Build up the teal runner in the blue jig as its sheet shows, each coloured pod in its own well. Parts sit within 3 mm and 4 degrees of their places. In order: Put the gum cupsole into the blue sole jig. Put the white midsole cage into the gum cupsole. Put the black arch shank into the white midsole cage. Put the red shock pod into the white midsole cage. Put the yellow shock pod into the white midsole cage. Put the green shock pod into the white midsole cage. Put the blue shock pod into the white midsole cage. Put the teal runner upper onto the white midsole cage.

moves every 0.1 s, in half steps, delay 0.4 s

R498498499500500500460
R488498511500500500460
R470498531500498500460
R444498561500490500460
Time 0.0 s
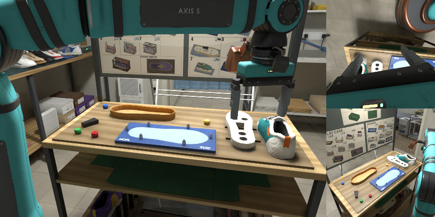C523 R557561373500600500401500488110

R419496588500478500460
R404496607501466498500
R395498618502456501500
R393498621502452501500
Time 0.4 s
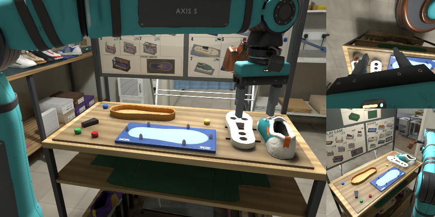C523 R554561377500600500401500487049

R391498623502448501500
R390498624502448501500
R390496624502448501500
R390498624502448501500
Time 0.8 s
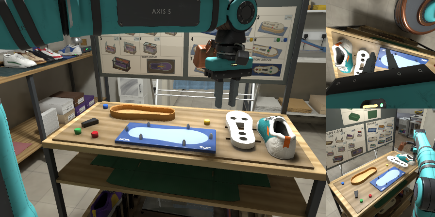C523 R538561396500600499406500466030

R390498624502448501500
R389500623502446501500
R389502623502446501500
R390508624502446501500
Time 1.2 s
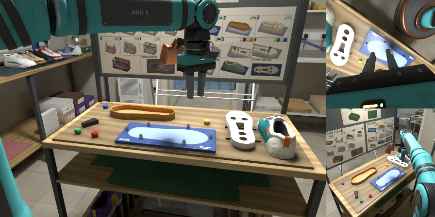C523 R521561416501600499420500440030

R390514624502448501500
R391524623503448502500
R394534619503448502500
R399552615501446503500
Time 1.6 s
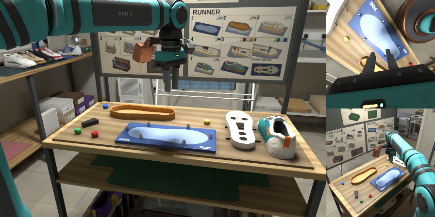C523 R503562437501600499441500419030

R404570611501446503500
R415592597502452501500
R430612578502460501500
R449612553502472501500
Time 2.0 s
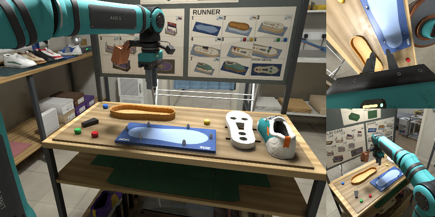C523 R486567457501600500468500405030

R470600531502482501500
R486572515
hold
hold
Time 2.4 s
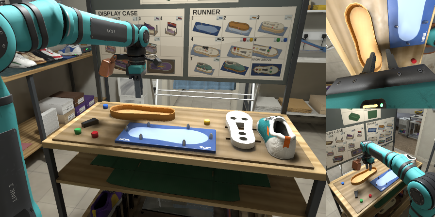C523 R474584471501600499491499400030

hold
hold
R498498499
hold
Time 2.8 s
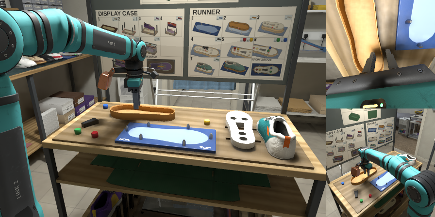C523 R473593473500600500495500400030

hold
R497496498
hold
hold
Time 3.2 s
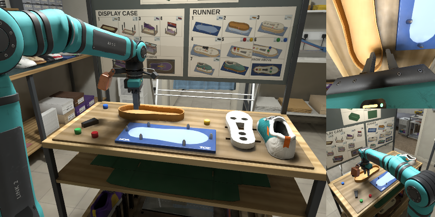C523 R472593473500600500495500400030

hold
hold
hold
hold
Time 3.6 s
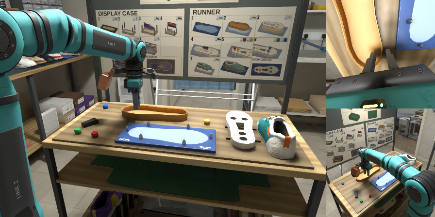C523 R472593473500600500495500400030

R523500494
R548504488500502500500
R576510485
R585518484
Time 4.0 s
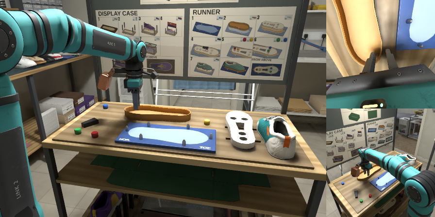C523 R472593473500600500495500400030

R569536485
R545550489
R520552494
R507544497
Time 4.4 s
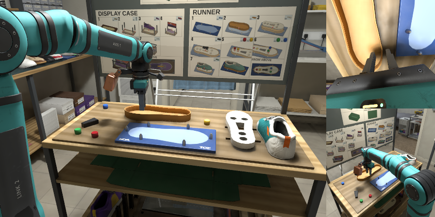C523 R482595471500600500494500400030

R499526497
R498512496
hold
hold
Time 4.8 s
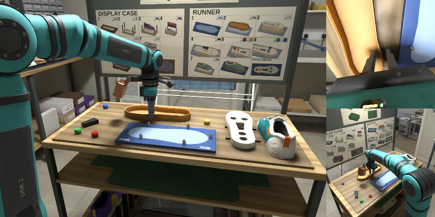C523 R488603470500600500494500400030

hold
R498498499500502500470
hold
hold
hold
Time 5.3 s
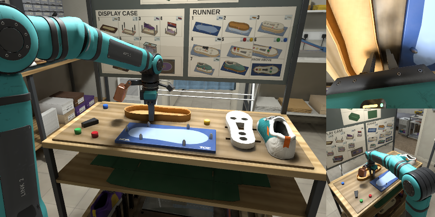C523 R488605470500600500494500400030

R499486497500504500500
R499466497500512500500
R501450496500532500500
R503448492501554498500
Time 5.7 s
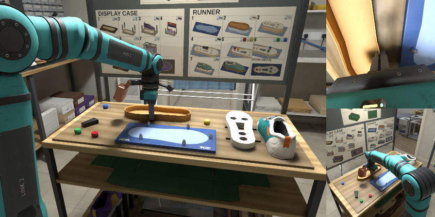C523 R488605470500600500494500400003

R507454490501572498500
R508460488499582497500
R510464485499584497500
R511468483499586497500
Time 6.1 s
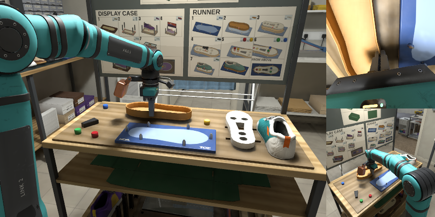C523 R488599470500600500478500402003

R513472480501586498500
R514474478501586498500
R516478475499586497500
R517480473499586497500
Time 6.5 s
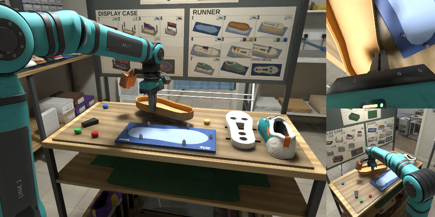C523 R490594468501600499436499423003

R517482473498586499500
R517486473498586499500
R519488472498586499500
R519492472498586499500
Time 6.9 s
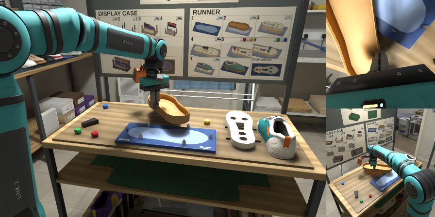C523 R493590464500600498407500463003

R519492472498586499500
R519494472498586499500
R519496472498586499500
R519496472500586500500
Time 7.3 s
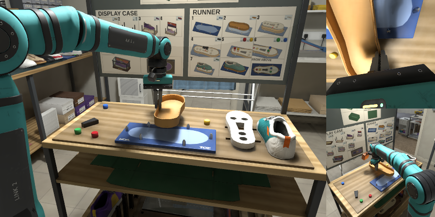C523 R496589460499600497401499512003

R520496473500586500500
R520496473499586502500
R519498474497586501500
R519498472497586501500
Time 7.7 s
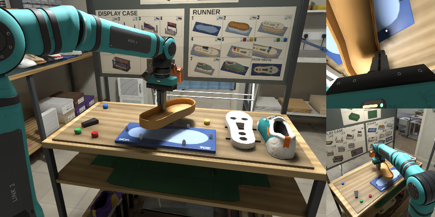C523 R499589456497600497419499559003

R519498472500586500500
R521500471500586500500
R524506468499576502500
R527514463499556502500
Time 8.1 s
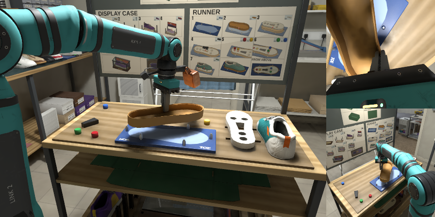C523 R503589451495600499457499590003

R524516468499534502500
R515510477
R507502490498506499500
R501498496
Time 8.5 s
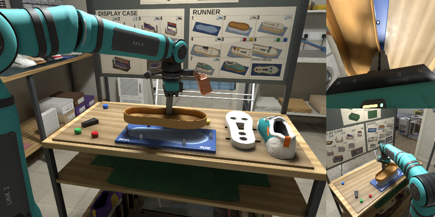C523 R507590447494600501500499600003

hold
hold
R499508497
R499520497500502500500
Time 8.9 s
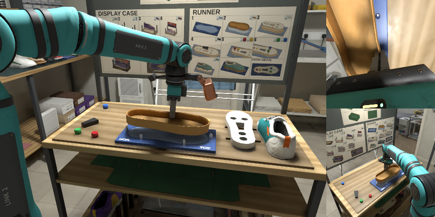C523 R509592444494600501507499600003

R499530497
R501530496
R502524497
R505518496498500499500
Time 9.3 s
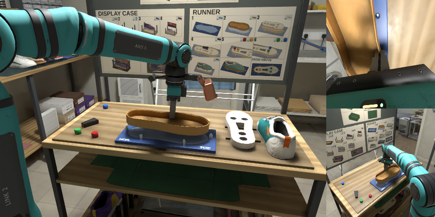C523 R509593444495600501507499600003

R504516498498498496500
R501514498499498494500
R497514498498500492500
R497514498499500490500
